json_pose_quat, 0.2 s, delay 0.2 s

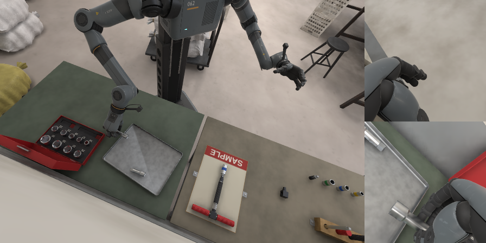R 335 -554 59, -10 -6 -99, 58 -82 -1, 13, tips 17 31 124, 25 60 125, 6 61 124, -13 42 57. L 559 232 342, 27 -95 17, -93 -31 -20, 96, tips 17 13 122, 29 -106 124, 6 -107 125, -18 -107 121. Base. Camera 767 -516 854, -37 32 -87, 49 87 11
{"right": {"position": [0.335, -0.554, 0.059], "rotation": [0.014, 0.951, 0.303, -0.056], "gripper": 0.013, "thumb": [0.017, 0.031, 0.124], "index": [0.025, 0.060, 0.125], "middle": [0.006, 0.061, 0.124], "ring": [-0.013, 0.042, 0.057]}, "left": {"position": [0.559, 0.232, 0.342], "rotation": [0.396, 0.472, -0.437, 0.656], "gripper": 0.096, "thumb": [0.017, 0.013, 0.122], "index": [0.029, -0.106, 0.124], "middle": [0.006, -0.107, 0.125], "ring": [-0.018, -0.107, 0.121]}, "base": [0.000, 0.000, 0.000]}

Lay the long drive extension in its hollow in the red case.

{"right": {"position": [0.277, -0.632, 0.061], "rotation": [0.025, 0.944, 0.319, -0.077], "gripper": 0.000, "thumb": [0.018, 0.047, 0.119], "index": [0.024, 0.052, 0.122], "middle": [0.006, 0.055, 0.122], "ring": [-0.013, 0.041, 0.057]}, "left": {"position": [0.559, 0.233, 0.342]}}
